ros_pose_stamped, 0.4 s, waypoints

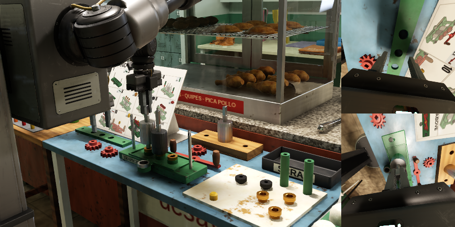R 419 9 184, 0 0 -100, 100 -4 0, 11. L 473 330 47, 0 0 -100, 100 0 0, 57. Base. Camera -442 -908 557, 69 65 -30, 67 -74 -5
right_pose: {position: {x: 0.4185, y: 0.0093, z: 0.1840}, orientation: {x: -0.719, y: -0.695, z: 0.001, w: 0.002}}
right_gripper: {position: 0.0109}
left_pose: {position: {x: 0.4734, y: 0.3297, z: 0.0470}, orientation: {x: -0.708, y: -0.706, z: 0.001, w: 0.001}}
left_gripper: {position: 0.0569}
base: {forward: 0.0000, left: 0.0000, turn_left: 0.000}

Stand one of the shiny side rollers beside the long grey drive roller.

right_pose: {position: {x: 0.4178, y: 0.0092, z: 0.1710}, orientation: {x: -0.719, y: -0.695, z: 0.001, w: 0.002}}
right_gripper: {position: 0.0000}
left_pose: {position: {x: 0.4727, y: 0.3298, z: 0.0474}, orientation: {x: -0.708, y: -0.706, z: 0.000, w: 0.001}}
base: {forward: 0.0002, left: 0.0000, turn_left: 0.000}
